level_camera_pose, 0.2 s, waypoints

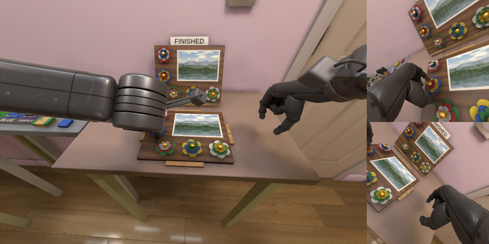R 217 231 243, 0 100 0, -19 0 98, 25, tips 15 19 124, 15 75 126, 6 43 74, -10 40 66, -21 39 60. L -93 289 279, -5 99 13, 35 14 -93, 25, tips 15 -19 124, 15 -74 125, 6 -44 74, -10 -40 66, -21 -39 60. Base. Head 3 26. Camera 1170, -1 68 73, 100 2 0
R554558311500600500481500598025t500500500i500500500m500500500r500500500l500500500 L477572320495599513535514407025t500500500i500500500m500500500r500500500l500500500 B500500500 E500500

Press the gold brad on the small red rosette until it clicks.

Rm500500499 L477572320496599510535511407025m499500500r500500499l501500500 E501500
